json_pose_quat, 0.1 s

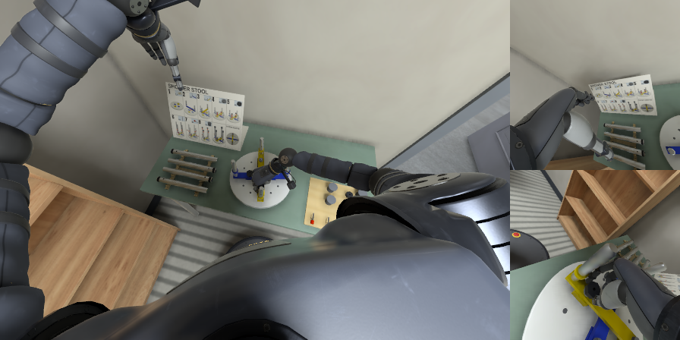R 384 -150 84, 0 0 -100, 9 100 0, 5, tips 0 33 125, 30 61 126, 6 45 69, -10 41 62, -22 40 56. L 603 24 539, 0 0 -100, -100 0 0, 96, tips 15 12 123, 21 -106 124, 4 -106 125, -13 -107 122, -28 -104 102. Base. Head -20 62. Camera 111 -22 820, 44 -16 -88, -34 -94 0
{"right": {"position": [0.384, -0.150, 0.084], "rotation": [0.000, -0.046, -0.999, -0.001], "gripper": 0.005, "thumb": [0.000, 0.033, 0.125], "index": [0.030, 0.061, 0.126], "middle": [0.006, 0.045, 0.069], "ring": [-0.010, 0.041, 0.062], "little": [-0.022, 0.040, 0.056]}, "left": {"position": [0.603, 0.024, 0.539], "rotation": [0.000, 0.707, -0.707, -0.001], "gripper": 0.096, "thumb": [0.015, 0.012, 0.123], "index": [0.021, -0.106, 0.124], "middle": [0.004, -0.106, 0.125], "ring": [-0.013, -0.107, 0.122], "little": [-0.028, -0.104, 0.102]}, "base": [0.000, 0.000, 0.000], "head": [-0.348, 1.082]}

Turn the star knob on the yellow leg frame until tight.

{"right": {"position": [0.383, -0.150, 0.084], "rotation": [0.000, -0.048, -0.999, 0.001], "gripper": 0.000, "thumb": [0.016, 0.045, 0.121], "index": [0.022, 0.047, 0.120], "middle": [0.006, 0.045, 0.068], "little": [-0.021, 0.041, 0.055]}, "head": [-0.345, 1.081]}
